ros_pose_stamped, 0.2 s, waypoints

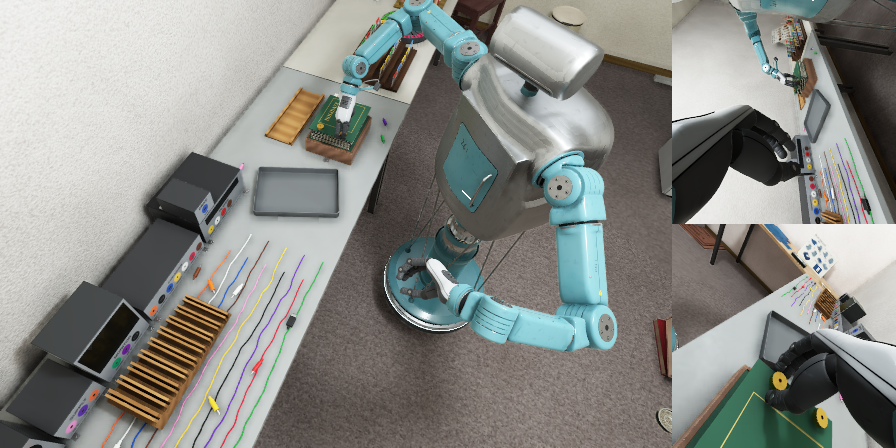R 373 -376 128, 0 -1 -100, 64 77 -1, 27, tips 15 26 124, 24 68 126, 6 68 125. L 468 293 301, 60 -33 -73, 25 94 -21, 15, tips 15 -32 125, 24 -62 125, 6 -62 126. Base. Camera 778 594 1110, -22 -51 -83, -95 31 5
right_pose: {position: {x: 0.3732, y: -0.3760, z: 0.1277}, orientation: {x: -0.342, y: -0.940, z: 0.004, w: 0.000}}
right_gripper: {position: 0.0273}
right_thumb: {thumb_x: 0.0154, thumb_y: 0.0256, thumb_z: 0.1245}
right_index: {index_x: 0.0244, index_y: 0.0678, index_z: 0.1255}
right_middle: {middle_x: 0.0064, middle_y: 0.0679, middle_z: 0.1251}
left_pose: {position: {x: 0.4679, y: 0.2931, z: 0.3008}, orientation: {x: 0.084, y: 0.926, z: -0.145, w: 0.337}}
left_gripper: {position: 0.0152}
left_thumb: {thumb_x: 0.0151, thumb_y: -0.0316, thumb_z: 0.1246}
left_index: {index_x: 0.0239, index_y: -0.0617, index_z: 0.1255}
left_middle: {middle_x: 0.0061, middle_y: -0.0621, middle_z: 0.1256}
base: {forward: 0.0000, left: 0.0000, turn_left: 0.000}

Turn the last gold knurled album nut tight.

right_pose: {position: {x: 0.3735, y: -0.3747, z: 0.1280}, orientation: {x: 0.030, y: -1.000, z: 0.000, w: 0.000}}
right_gripper: {position: 0.0267}
right_thumb: {thumb_x: 0.0170, thumb_y: 0.0267, thumb_z: 0.1244}
right_index: {index_x: 0.0244, index_y: 0.0679, index_z: 0.1255}
right_middle: {middle_x: 0.0064, middle_y: 0.0674, middle_z: 0.1251}
left_pose: {position: {x: 0.4676, y: 0.2928, z: 0.3006}, orientation: {x: 0.088, y: 0.925, z: -0.145, w: 0.341}}
left_thumb: {thumb_x: 0.0153, thumb_y: -0.0313, thumb_z: 0.1247}
left_index: {index_x: 0.0237, index_y: -0.0618, index_z: 0.1259}
left_middle: {middle_x: 0.0060, middle_y: -0.0622, middle_z: 0.1257}
base: {forward: 0.0002, left: -0.0002, turn_left: 0.000}
